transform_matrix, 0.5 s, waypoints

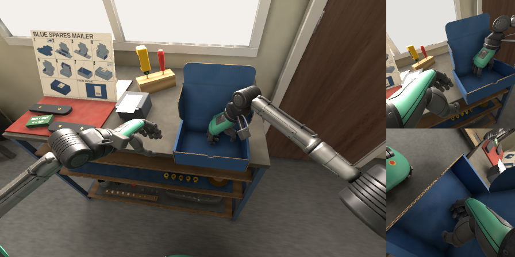R 544 -41 793, 16 -32 -93, -1 94 -33, 50, tips 15 18 124, 22 91 125, 4 75 125, -12 76 122, -28 77 109. L 424 175 893, 17 -44 -88, -98 2 -20, 42, tips 15 -18 125, 21 -75 125, 4 -75 126, -13 -76 122, -27 -78 109. Base. Head 8 41. Camera 132 12 1304, 66 10 -74, 14 -99 -2
right matrix: -0.987 -0.006 0.163 0.544 -0.059 0.945 -0.323 -0.041 -0.152 -0.328 -0.932 0.793; gripper: 0.050; thumb: 0.015 0.018 0.124; index: 0.022 0.091 0.125; middle: 0.004 0.075 0.125; ring: -0.012 0.076 0.122; little: -0.028 0.077 0.109
left matrix: -0.104 -0.980 0.168 0.424 -0.898 0.020 -0.439 0.175 0.427 -0.197 -0.882 0.893; gripper: 0.042; thumb: 0.015 -0.018 0.125; index: 0.021 -0.075 0.125; middle: 0.004 -0.075 0.126; ring: -0.013 -0.076 0.122; little: -0.027 -0.078 0.109
base: 0.000 0.000 0.000
head: 0.139 0.720

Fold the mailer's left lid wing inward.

right matrix: -0.940 -0.006 0.340 0.575 -0.094 0.966 -0.243 -0.036 -0.327 -0.260 -0.908 0.792; gripper: 0.042; index: 0.021 0.076 0.125; middle: 0.004 0.076 0.125; little: -0.028 0.078 0.109
left matrix: -0.216 -0.975 0.058 0.458 -0.959 0.201 -0.200 0.232 0.183 -0.098 -0.978 0.906; thumb: 0.015 -0.019 0.125; index: 0.021 -0.076 0.126; middle: 0.004 -0.076 0.126
head: 0.139 0.718
